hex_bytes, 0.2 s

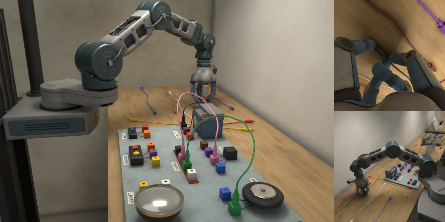R 158 375 1220, 1 100 -10, 12 -10 -99, 10, tips 0 -52 156, 10 0 157, 0 -23 109, -10 0 157. Base. Camera 1247, 0 32 95, 100 -1 0

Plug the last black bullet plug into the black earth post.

800800800800800800F2C800812827800800800800800800800800800800800800
